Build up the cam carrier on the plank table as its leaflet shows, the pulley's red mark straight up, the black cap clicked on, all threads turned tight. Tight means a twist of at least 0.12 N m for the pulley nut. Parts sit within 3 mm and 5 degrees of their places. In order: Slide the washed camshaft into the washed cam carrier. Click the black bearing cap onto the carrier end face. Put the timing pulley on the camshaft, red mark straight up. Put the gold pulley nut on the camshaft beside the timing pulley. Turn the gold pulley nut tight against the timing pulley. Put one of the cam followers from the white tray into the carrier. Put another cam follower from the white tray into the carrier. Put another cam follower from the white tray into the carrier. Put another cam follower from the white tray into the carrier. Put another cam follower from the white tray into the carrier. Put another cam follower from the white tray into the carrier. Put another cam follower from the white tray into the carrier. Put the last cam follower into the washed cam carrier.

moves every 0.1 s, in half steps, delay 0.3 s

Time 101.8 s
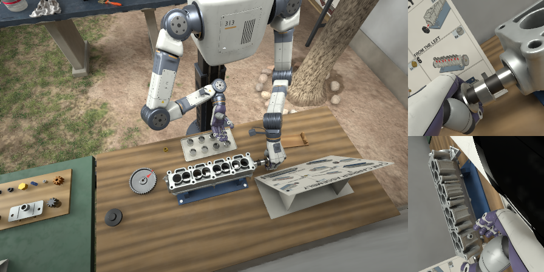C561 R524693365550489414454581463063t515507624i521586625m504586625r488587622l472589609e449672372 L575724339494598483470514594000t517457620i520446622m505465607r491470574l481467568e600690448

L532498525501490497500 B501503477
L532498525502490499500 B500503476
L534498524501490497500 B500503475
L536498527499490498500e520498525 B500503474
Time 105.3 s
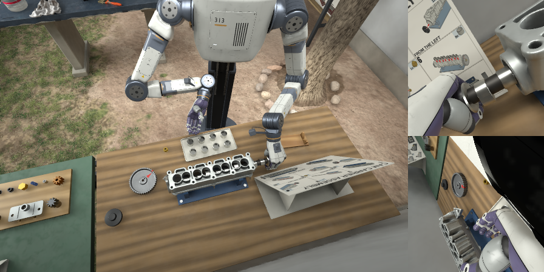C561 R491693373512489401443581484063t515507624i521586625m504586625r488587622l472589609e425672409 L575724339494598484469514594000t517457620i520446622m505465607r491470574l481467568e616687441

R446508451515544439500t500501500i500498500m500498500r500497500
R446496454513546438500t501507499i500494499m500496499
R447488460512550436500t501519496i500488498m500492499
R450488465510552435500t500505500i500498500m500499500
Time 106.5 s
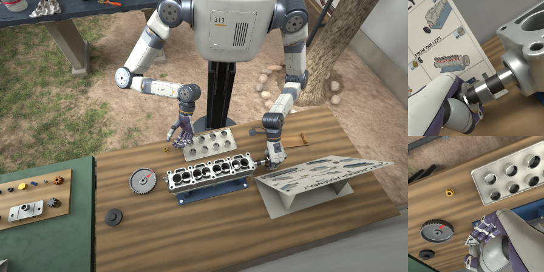C561 R465694354441535428547588504035t515521624i521572625m504572625r488573622l473575609e415670422 L575724339493598483469514594000t517457620i520446622m505465606r491470574l481467568e616687441

R483488473502558442500
R488486470502558442500
R489486467501558441500
R492488467501556441500
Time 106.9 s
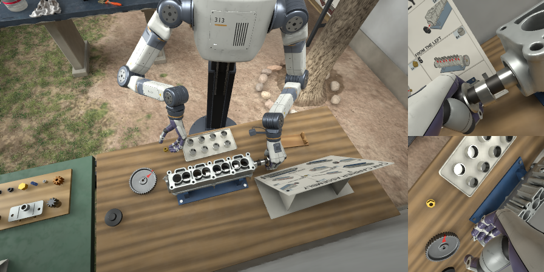C561 R460692350436562454575563481036t515521624i521572625m504572625r488573622l473575609e416672424 L575724339493598483469514594000t517457620i520446622m505465606r491470574l481467568e616687441

R492488465501556441500e540532508
R491486463500556439500
R491482459500556439500
R490478457500554439500
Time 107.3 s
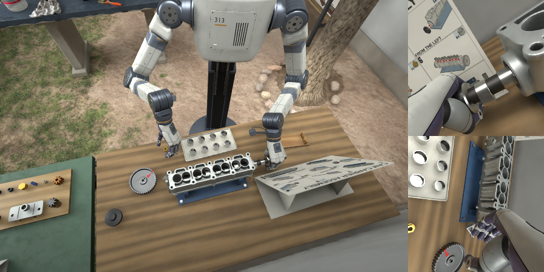C561 R459691344452585477581532451036t515521624i521572625m504572625r488573622l473575609e421676425 L575724339493598483469514594000t517457620i520446622m505465606r491470574l481467568e616687441

R489472455500552439500
R486472450500550443500
R481488434504546460500
R478510418506540480500e538496446
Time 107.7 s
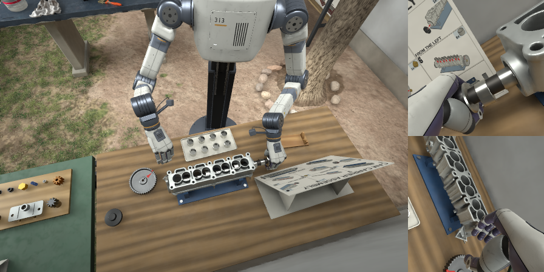C561 R459688337485598490564502423036t515521624i521572625m504572625r488573622l473575609e430682425 L575724339494598483469514594000t517457620i520446622m505465606r491470574l481467568e616687441

R475534410510530501500e527484434
R476546411512522516500e519476432
R479542428513514520500e511474442
R484530451508508516500
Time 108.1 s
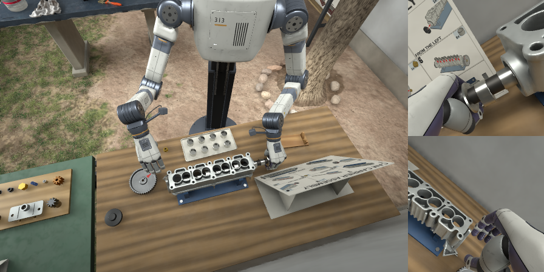C561 R457686324511599493536489407036t515521624i521572625m504572625r488573622l473575609e437683419 L575724339494598483469514594000t517457620i520446622m505465606r491470574l481467568e616687441

R491516477504504510500
hold
R498498501
hold
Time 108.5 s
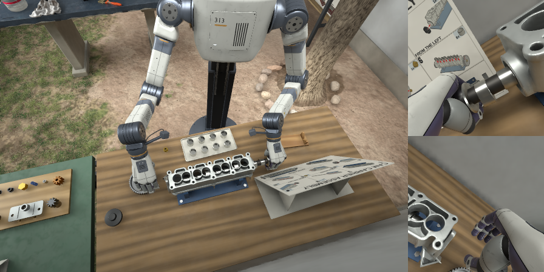C561 R453694310502600500526500403036t515521624i521572625m504572625r488573622l473575609e440679407 L575724339494598483469514594000t517457620i520446622m505465606r491470574l481467568e616687441

hold
hold
hold
R497500502
hold
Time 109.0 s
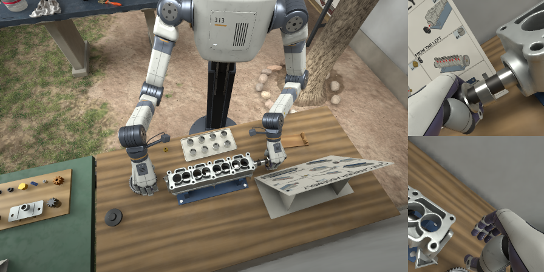C561 R452694309500600500525500403036t515521624i521572625m504572625r488573622l473575609e440678406 L575724339494598483469514594000t517457620i520446622m505465606r491470574l481467568e616687441

hold
R498498501
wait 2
L500494500t500492497i500503499m500502498l501500500
L500498500t500499500i500501500m500501500l500501500
L500500500t500502500i500498500m500498501r500499501l499499501
Lt499503500i500495500m500496501r499498501l499499501
Lt499510501i500487501m500486506r498491518l498492518
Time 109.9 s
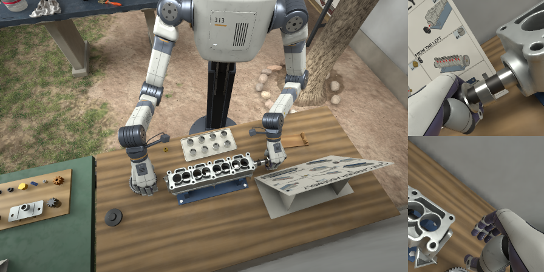C561 R452694309500600500525500403036t515521624i521572625m504572625r488573622l473575609e440678406 L575724339494598483469514594000t517458620i520446622m505465606r491470574l481467568e616687441

Lt498517502i500483502m499469514r497481533l496480532
Lt498519502i501488502m499472514r498476534l496472533
Lt498514502i501493502m499480509r499476525l497474520
Lt499504501m499490504r499482512l497480509
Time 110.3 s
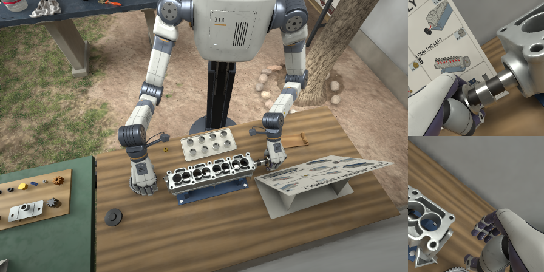C561 R452694309500600500525500403036t515521624i521572625m504572625r488573622l473575609e440678406 L575723339493598482469515594001t517466621i520440623m505459609r490467579l479466573e616687441

Lt500499501m500494503r499484508l498486503
Lr499488504l498491501
Lt500498500r500492503l499494500
Lt500499500r500496501l499496500
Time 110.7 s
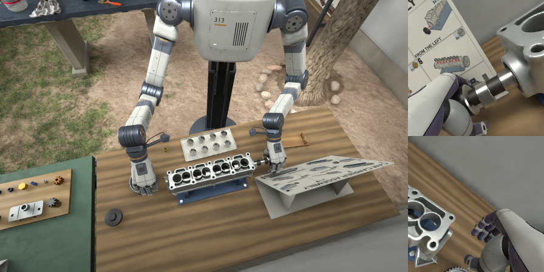C561 R452694309500600500525500403036t515521624i521572625m504572625r488573622l473575609e440678406 L575724339493598483469514594040t515484624i521426625m504430623r488438617l475435608e616687440

hold
hold
hold
hold
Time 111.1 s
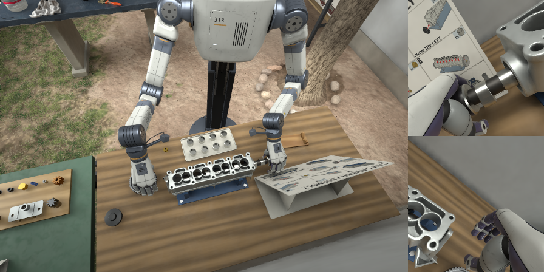C561 R452694309500600500525500403036t515521624i521572625m504572625r488573622l473575609e440678406 L575724339493598484469514594040t515481624i521426625m504426625r487426621l472423609e616687440

L505498504496500498500
L507494507492502495500
hold
hold
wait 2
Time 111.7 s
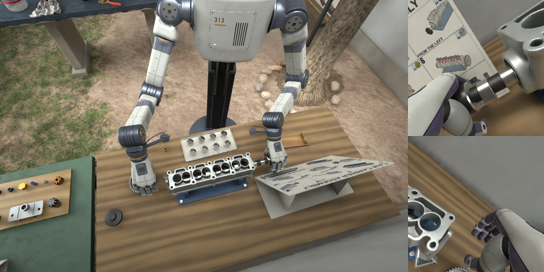C561 R452694309500600500525500403036t515521624i521572625m504572625r488573622l473575609e440678406 L576723340495598481470517594040t515481624i521426625m504426625r487426621l472423609e617687442

Lt500495500i500505500m500505500r500505500l500506500
hold
Lt500495500i500505500m500505500r500505500l500506500
Lt500496500i500505500m500505500r500505500l500505500
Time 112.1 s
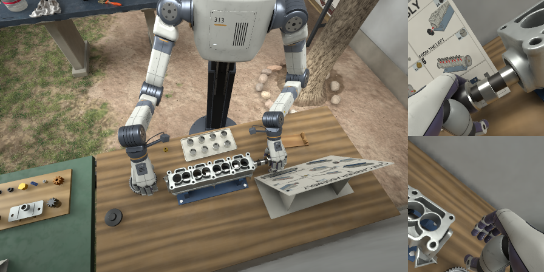C561 R452694309500600500525500403036t515521624i521572625m504572625r488573622l473575609e440678406 L576723340495598480471517594039t515481624i521426625m504426625r487426621l472424609e617687442

Lt500496500i500505500m500505500r500505500l500505500
Lt500496500i500501500m500505500r500505500l500505500
Lt500496500i500499500m500505500r500505500l500505500
Lt500496500m500505500r500505500l500504500
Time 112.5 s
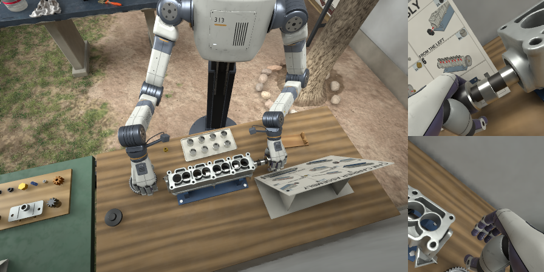C561 R452694309500600500525500403036t515521624i521572625m504572625r488573622l473575609e440678406 L576723340495598480471517594026t515475624i521433626m504433625r487433622l472432609e617687442

Lt500496500m500505500r500505500l500505500
Lt499500500m500505500r500505500l500504500
Lm500505500r500505500l501504500
L502500499m500505500r500505500l501504500
